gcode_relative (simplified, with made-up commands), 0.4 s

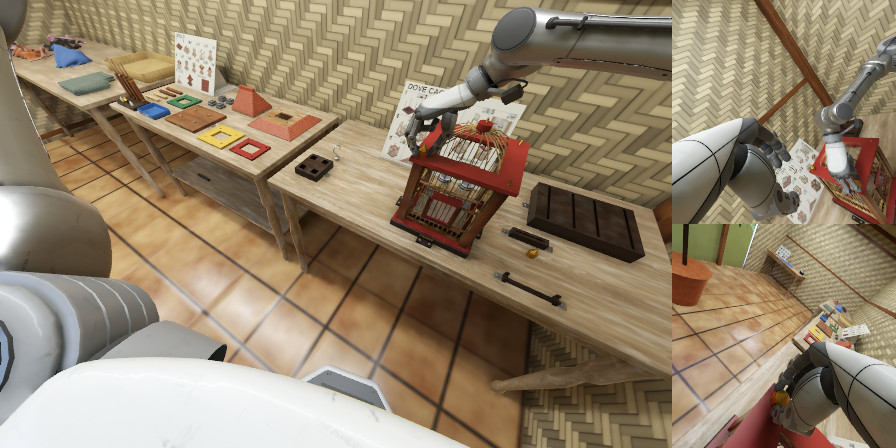R 666 -28 278, 0 -1 -100, 4 100 -1, 17, tips 16 34 134, 25 67 135, 6 67 135, -11 44 67. L 634 149 581, 22 -26 -94, -60 72 -34, 42, tips 14 -22 134, 25 -80 135, 7 -80 135, -11 -80 131. Base. Camera 129 24 585, 61 20 -77, 31 -95 0

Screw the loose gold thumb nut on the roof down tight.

T1 G91 G1 X-0.1 Y0.4 Z0.7 A0.0 B0.0 C-34.9 S1.8
T1 M100 (thumb) -0.8 -1.8 1.7
T1 M100 (index) 0.4 0.4 0.9
T1 M100 (middle) 0.2 1.4 0.9
T1 M100 (ring) 0.0 1.0 -3.8
